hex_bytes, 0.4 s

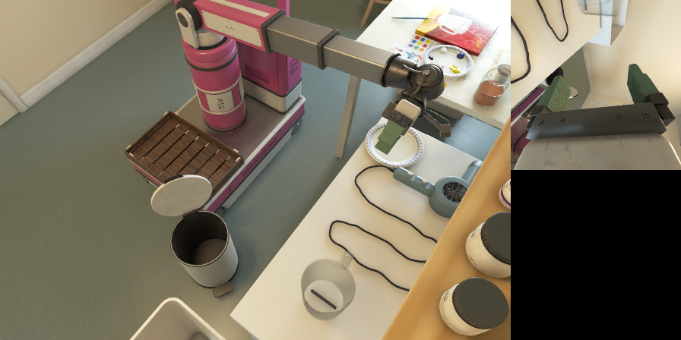R 261 782 548, -61 40 -69, -16 -91 -39, 94. Camera 1792, -7 85 53, 100 8 0

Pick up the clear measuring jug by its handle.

89F8739E292A767B57000
